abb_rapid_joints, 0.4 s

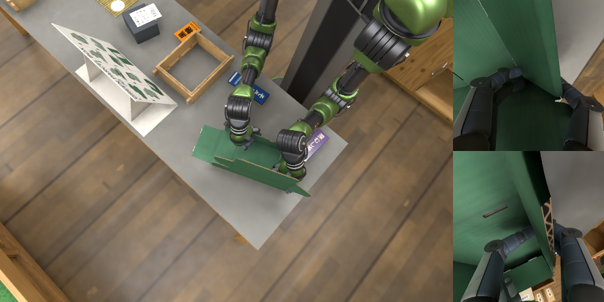R joints -42 15 95 10 -83 -153, 390 169 19, -43 21 -88, -85 -43 31, 0, tips 0 3 139, 12 13 145, -12 19 147. L joints 13 -11 130 -39 -101 -99, 402 358 50, 26 2 -97, -21 98 -4, 48, tips 0 49 145, 12 -18 145, -12 -13 145. Torso joints 567. Base. Camera 727 406 1167, -19 -22 -96, -84 53 5
T_ROB_R: MoveAbsJ [-42.3,14.7,95.3,10.3,-82.9,-152.5], vmax, fine, tool0;
T_ROB_R: g_MoveTo 0.0;
T_ROB_R: Set_thumb [0.0,2.8,139.5];
T_ROB_R: Set_index [11.5,13.0,144.9];
T_ROB_R: Set_middle [-11.5,19.2,146.6];
T_ROB_L: MoveAbsJ [13.0,-10.5,130.0,-38.6,-101.4,-99.0], vmax, fine, tool0;
T_ROB_L: g_MoveTo 47.8;
T_ROB_L: Set_thumb [0.0,49.4,144.9];
T_ROB_L: Set_index [11.5,-18.0,145.0];
T_ROB_L: Set_middle [-11.5,-13.0,144.5];
Set_torso [566.8];
Set_base [0.0,0.0,0.0];

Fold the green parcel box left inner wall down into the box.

T_ROB_R: MoveAbsJ [-42.7,15.2,94.8,10.0,-82.1,-151.3], vmax, fine, tool0;
T_ROB_R: Set_thumb [0.0,20.7,126.8];
T_ROB_R: Set_index [11.5,-8.4,135.4];
T_ROB_R: Set_middle [-11.5,-9.2,134.3];
T_ROB_L: MoveAbsJ [8.2,-10.7,126.8,-46.1,-107.1,-88.9], vmax, fine, tool0;
T_ROB_L: g_MoveTo 20.5;
T_ROB_L: Set_thumb [0.0,1.4,131.9];
T_ROB_L: Set_index [11.5,1.4,138.1];
T_ROB_L: Set_middle [-11.5,5.0,135.5];
Set_base [-0.1,0.0,0.0];
